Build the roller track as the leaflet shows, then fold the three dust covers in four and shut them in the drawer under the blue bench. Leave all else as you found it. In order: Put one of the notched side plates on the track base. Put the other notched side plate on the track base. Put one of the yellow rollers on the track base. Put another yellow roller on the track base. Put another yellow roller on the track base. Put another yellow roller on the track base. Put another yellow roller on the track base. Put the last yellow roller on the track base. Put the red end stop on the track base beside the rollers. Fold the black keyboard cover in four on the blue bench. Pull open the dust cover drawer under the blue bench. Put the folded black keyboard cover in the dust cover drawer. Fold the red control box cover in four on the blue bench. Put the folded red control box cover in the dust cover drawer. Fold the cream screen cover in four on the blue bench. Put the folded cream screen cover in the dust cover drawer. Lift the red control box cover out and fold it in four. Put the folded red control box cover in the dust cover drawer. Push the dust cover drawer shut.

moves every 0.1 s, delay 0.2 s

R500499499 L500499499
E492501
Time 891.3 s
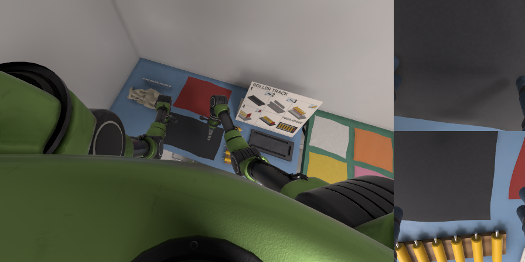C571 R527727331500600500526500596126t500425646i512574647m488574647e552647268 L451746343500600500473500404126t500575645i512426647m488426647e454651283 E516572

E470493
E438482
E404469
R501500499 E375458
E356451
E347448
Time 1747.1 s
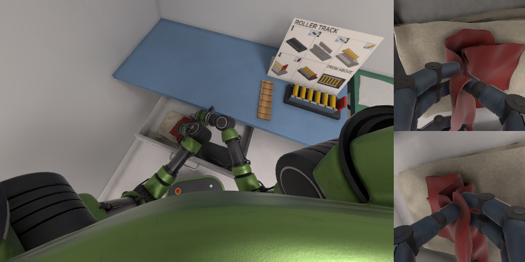C566 R494684347462589527575546453000t500493642i512509645m488508644e553649241 L482684325496598518415487552000t500506641i512493644m488492644e444649242 E491566

R513504495499498499500 L514504493499498498500
R514505495 L514504493499498498500
R514505495499498499500 L514504493499498498500
R514505494499498500500 L515504493499499498500
R514504494 L515504492499499498500
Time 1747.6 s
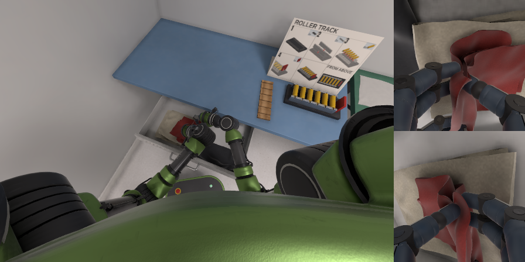C566 R499686345462589525577546455000t500493642i512509645m488508644e552648239 L488686323498598517414489550000t500506641i512493644m488492644e446649243 E491566

R515503494500498500500 L516503492499499498500
R516502494 L517502492
R516501494 L518501492500499499500
R517500493500499499500 L518500492500498499500
R517500493 L518500492
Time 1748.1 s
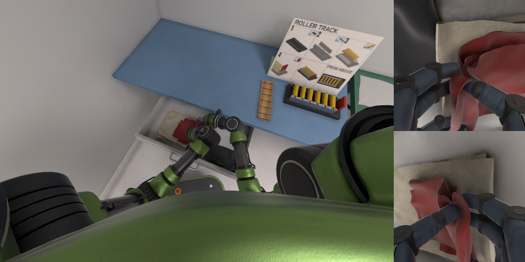C566 R505688343461589524578546456000t500493642i512509645m488508644e551648236 L494688321500599516413492549000t500506641i512493644m488492644e448649244 E491566

R517501493500498500500 L518500492
R517501493 L517501492
R517501493 L518500492500499500500
R517501493500499499500 L518500492
R517500493500499499500 L518500491499498499500
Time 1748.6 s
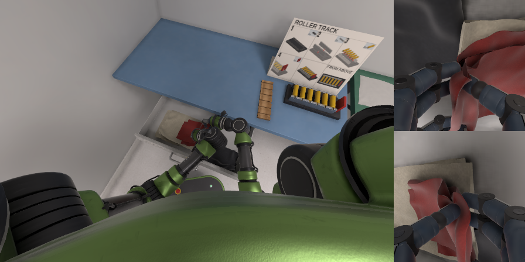C566 R511688340461589523578546458000t500493642i512509645m488508644e550647234 L501688318500599516412492548000t500506641i512493644m488492644e451648246 E491566

R517500493 L518500491
R517500493500498500500 L518500492
R517501494 L518500492500499499500
R517501494 L518501492
R516501494500499500500 L517501492500499499500
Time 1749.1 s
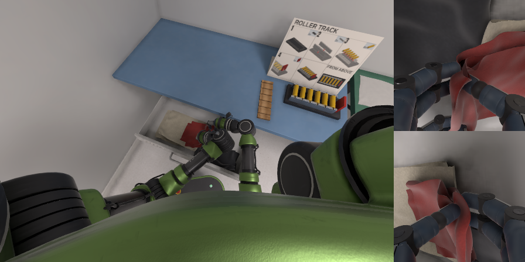C566 R518689338461589523579545459000t500493642i512509645m488508644e548647232 L508688315500599515412493546000t500506641i512493644m488492644e455648248 E491566

R511500495 L512500493
hold
L502499497
hold
hold
